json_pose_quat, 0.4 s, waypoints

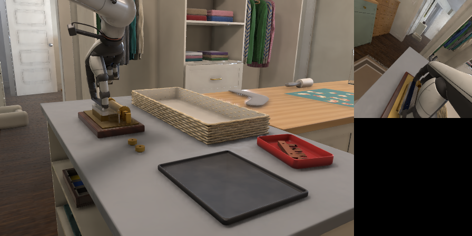R 696 4 92, 0 0 -100, 69 72 -1, 68, tips 21 5 177, 22 125 178, 9 64 89, -15 61 80, -31 59 72. Camera -135 -503 287, 92 28 -26, 29 -96 2
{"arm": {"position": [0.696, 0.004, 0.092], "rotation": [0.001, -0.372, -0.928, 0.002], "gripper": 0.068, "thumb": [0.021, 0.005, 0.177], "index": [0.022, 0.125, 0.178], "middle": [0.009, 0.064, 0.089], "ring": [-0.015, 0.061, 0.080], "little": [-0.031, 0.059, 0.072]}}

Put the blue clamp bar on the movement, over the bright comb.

{"arm": {"position": [0.696, 0.004, 0.082], "rotation": [0.001, -0.368, -0.930, 0.002], "gripper": 0.052, "thumb": [0.023, 0.017, 0.178], "index": [0.022, 0.113, 0.178], "ring": [-0.015, 0.061, 0.079]}}
